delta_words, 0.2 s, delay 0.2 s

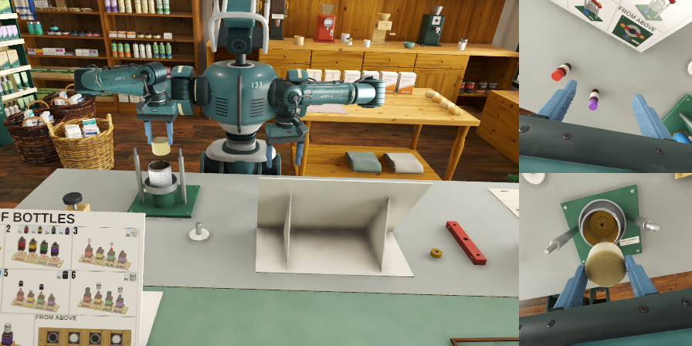R -302 463 1062, 0 100 0, -100 0 0, 53. L 88 490 982, 0 100 -1, -97 0 -23, 79. Base. Camera 688, 1 47 88, 100 -3 0

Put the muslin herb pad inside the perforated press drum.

R left 1 up 3 near 34 cw 1 close 10 L right 0 B500500500
